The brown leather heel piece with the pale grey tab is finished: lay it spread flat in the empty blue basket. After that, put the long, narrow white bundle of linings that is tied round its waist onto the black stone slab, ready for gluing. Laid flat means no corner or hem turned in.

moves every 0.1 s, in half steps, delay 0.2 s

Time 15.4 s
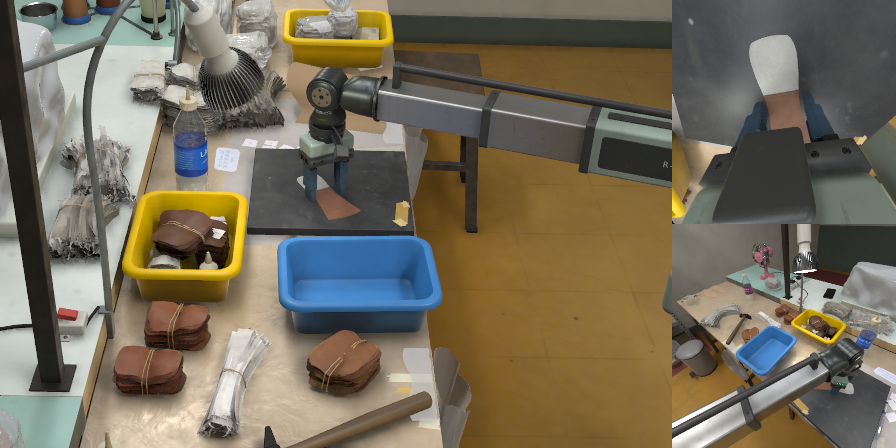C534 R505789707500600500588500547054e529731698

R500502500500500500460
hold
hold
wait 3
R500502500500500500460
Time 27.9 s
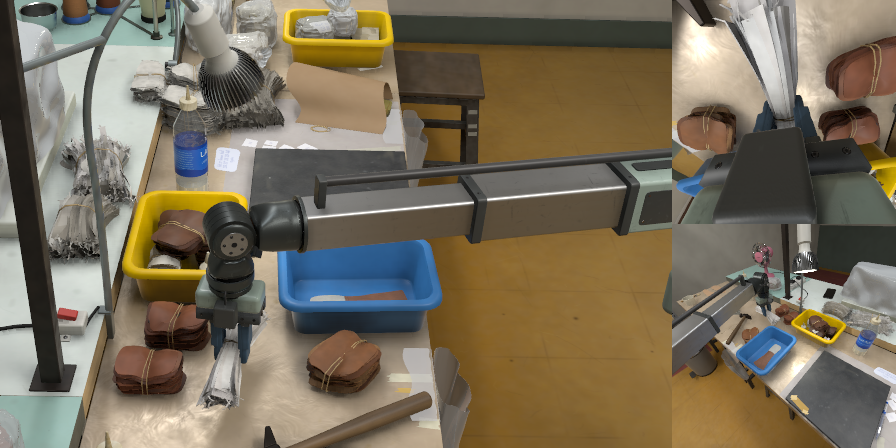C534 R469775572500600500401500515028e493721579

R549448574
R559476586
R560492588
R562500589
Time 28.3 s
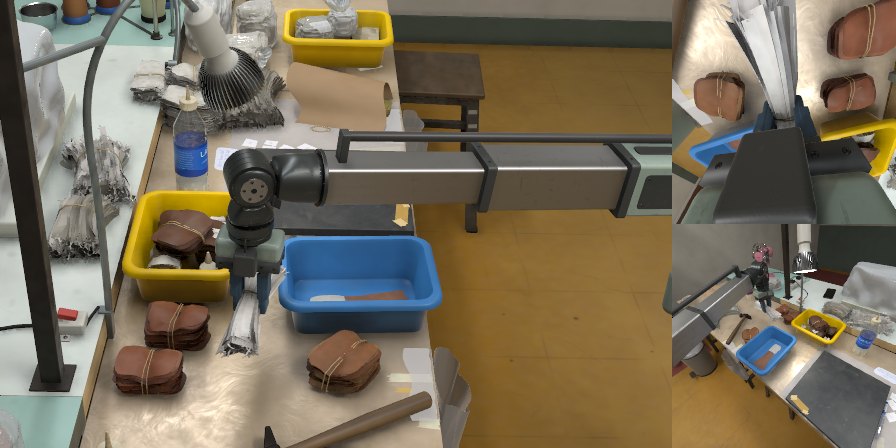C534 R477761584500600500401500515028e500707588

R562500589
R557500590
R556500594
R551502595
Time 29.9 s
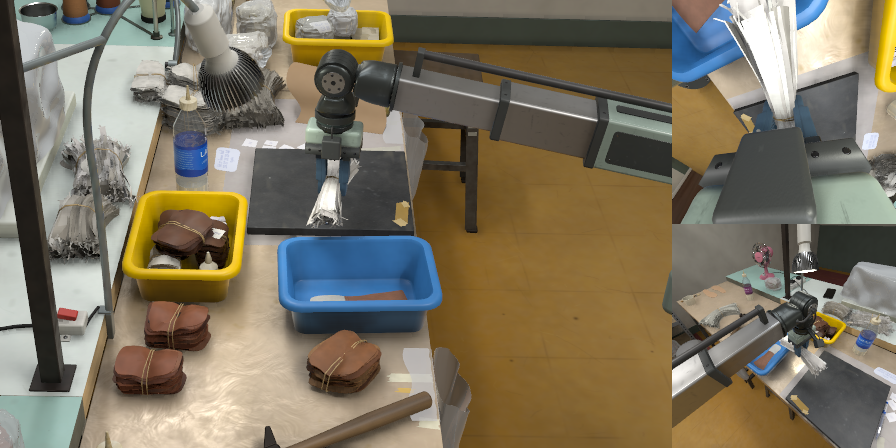C534 R508762670500600500401500515028e532708663

R495504609
R495506609
R497514605
R496534598
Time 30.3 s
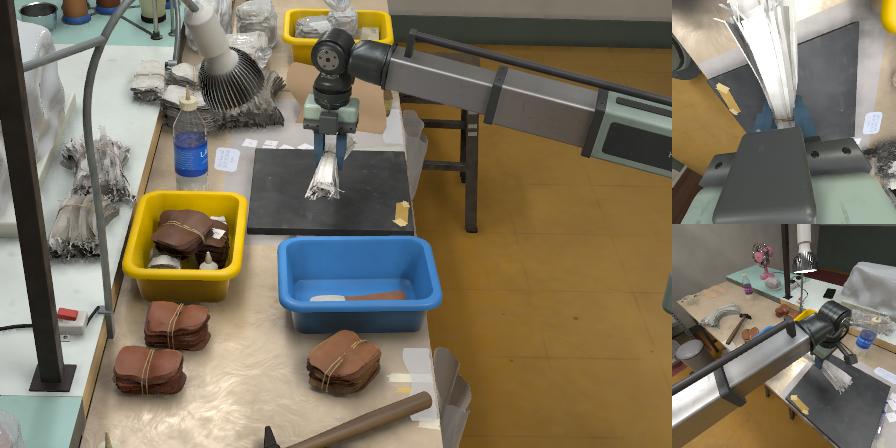C534 R507763694500600500401500515028e531708684

R495556585
R496572558
R500578531
R500570513
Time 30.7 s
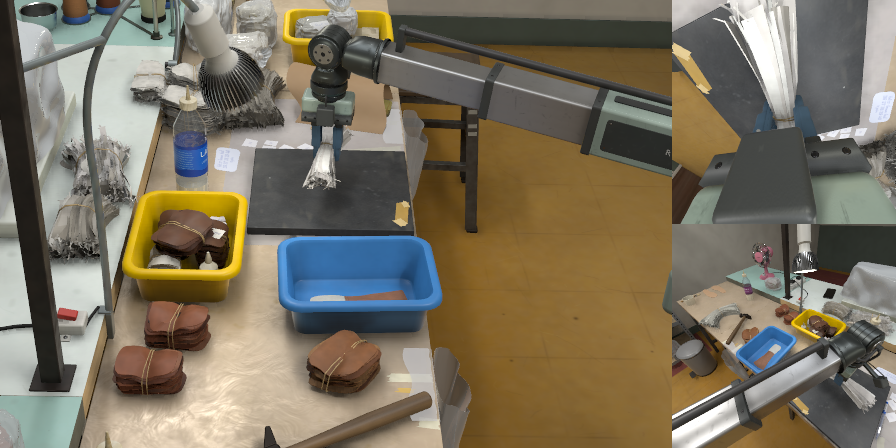C534 R506771713500600500401500515028e529714702

R501556504
R500538500
R500526500
R500510500
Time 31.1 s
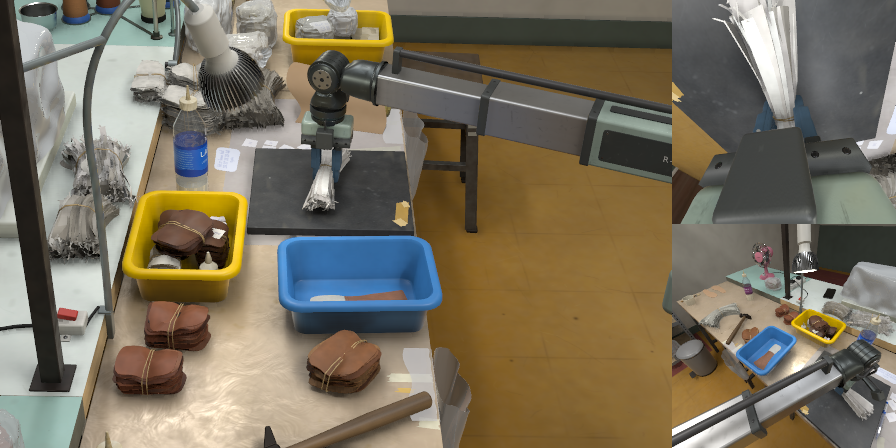C534 R506785716500600500401500515028e529727706

hold
hold
R500502500500500500532
hold
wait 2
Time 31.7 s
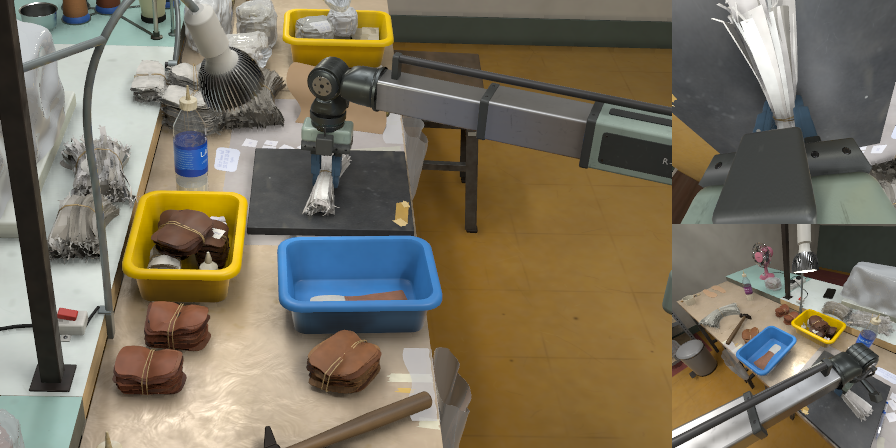C534 R506787716500600500401500515028e529730706

hold
hold
R500496500
R500478500
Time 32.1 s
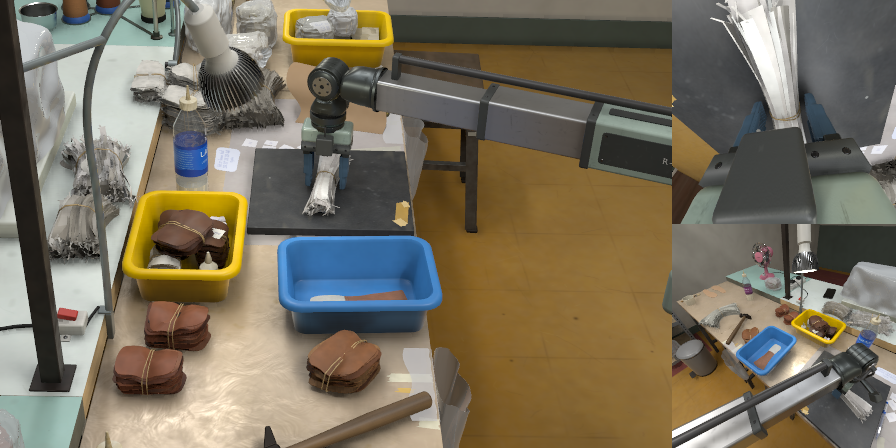C534 R506788716500600500401500515060e529730706

R500454500
R500434500
R500424500
R500420500
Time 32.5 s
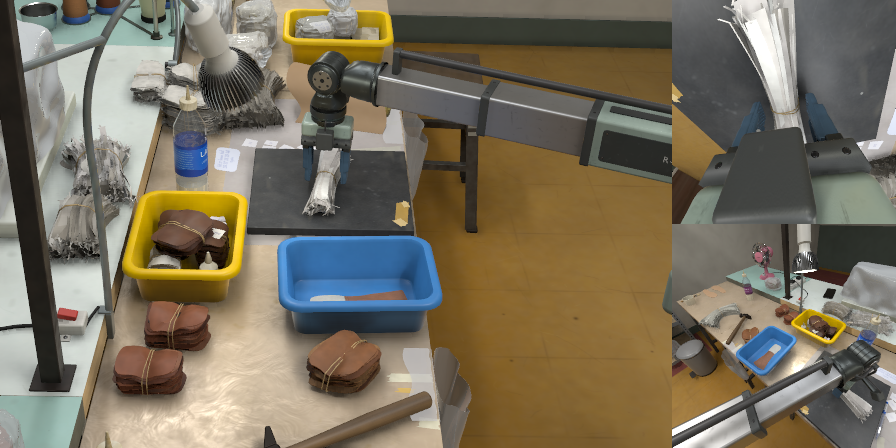C534 R506783716500600500401500515060e529726706

R500426500
R500436500
R500452500
R500474500
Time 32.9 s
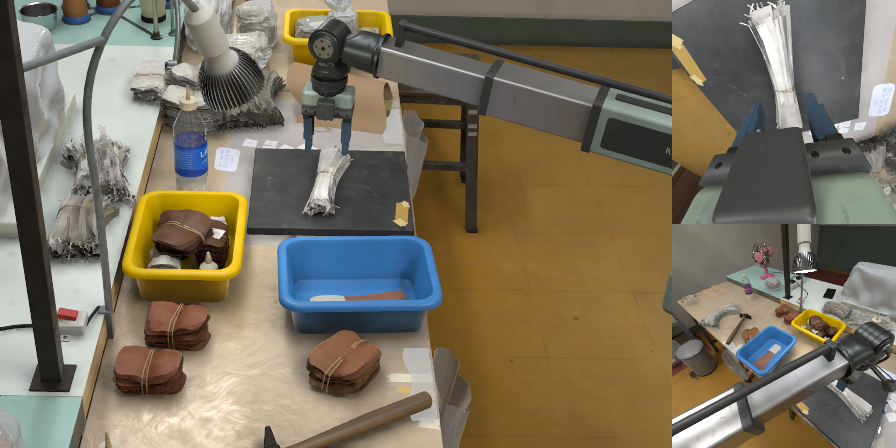C534 R506766716500600500401500515060e529712706

hold
hold
hold
hold
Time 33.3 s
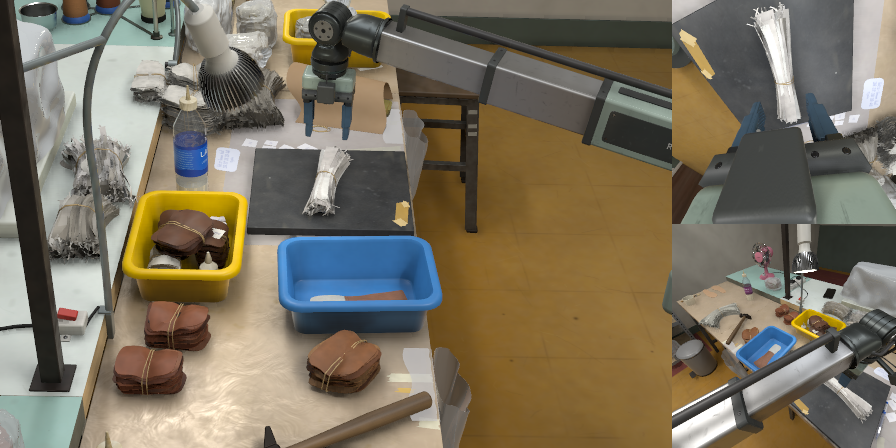C534 R506760716500600500401500515060e529706706

hold
hold
hold
hold
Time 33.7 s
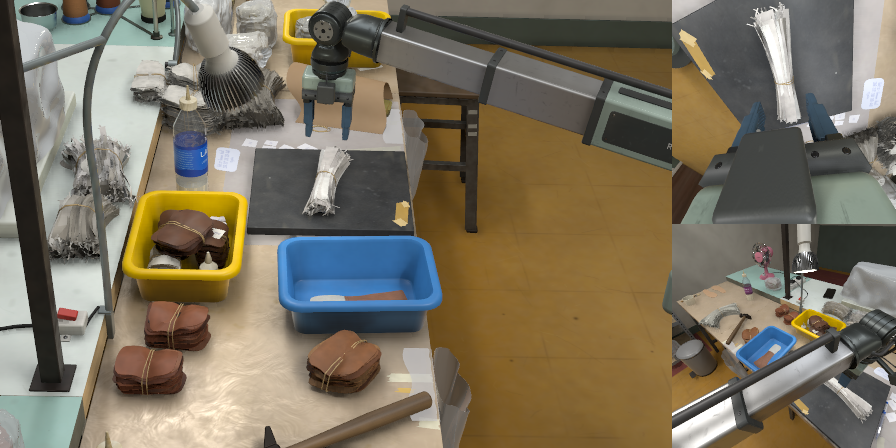C534 R506760716500600500401500515060e529706706

hold
hold
hold
hold
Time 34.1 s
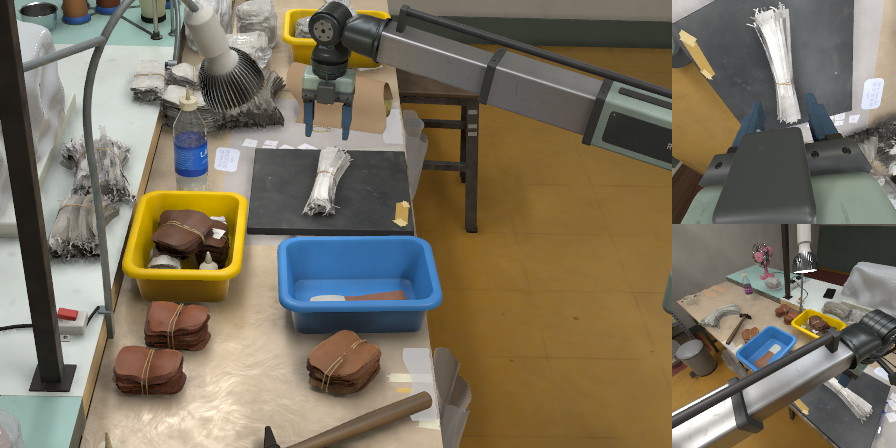C534 R506760716500600500401500515060e529706706

done
